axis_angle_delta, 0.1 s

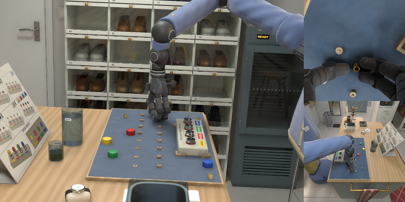R 657 -349 19, -1 0 -100, -48 88 0, 16, tips 0 -20 158, 15 19 160, -15 18 160. Camera 563 1376 610, 6 -96 -29, -100 -8 4

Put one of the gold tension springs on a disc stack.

position: 0.0 0.0 0.0; rotation: 0.40 -0.85 -0.34 0.1; gripper: 1.5; thumb: 0.0 0.2 0.0; index: 0.0 -0.2 0.0; middle: 0.0 -0.2 0.0
